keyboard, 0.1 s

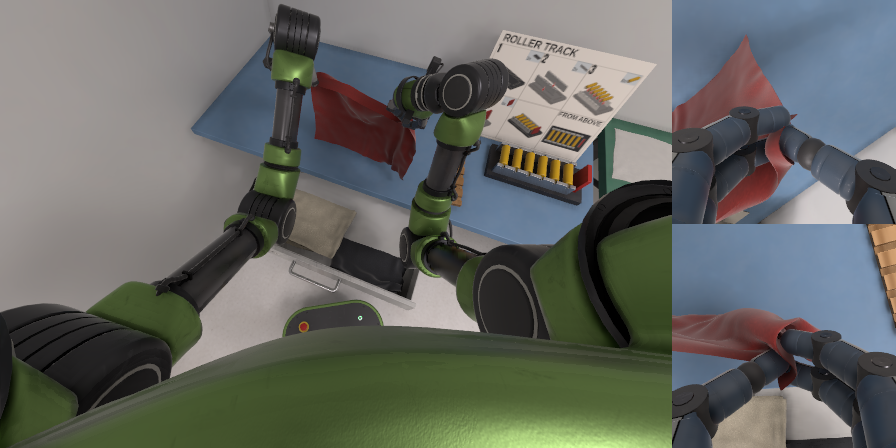R 171 456 487, 11 87 49, 92 10 -39, 0, tips 0 -5 141, 12 7 144, -12 5 143. L -77 459 634, 9 93 36, -37 -30 88, 0, tips 0 1 140, 12 -5 143, -12 -6 145. Base. Head -9 66. Camera 1523, 0 91 41, 100 0 0

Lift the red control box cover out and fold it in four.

R> a4 f2 s4 e1 L> a4 f2 s2
